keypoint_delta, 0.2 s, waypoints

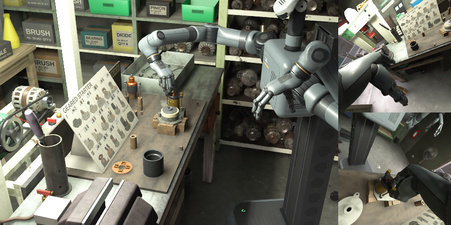R -16 882 1765, 2 100 -3, 62 -4 -78, 9, tips 16 35 124, 25 61 125, 6 60 125, -13 40 67. L 330 672 1193, 0 100 -1, 100 0 8, 96, tips 17 13 122, 29 -106 123, 6 -107 125, -18 -107 121. Base. Camera 1848, 0 49 87, 100 1 0

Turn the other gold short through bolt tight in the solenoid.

R507500500512499495471499501t502511496i499490497m500492497r500500496 L501500499498500502498499502
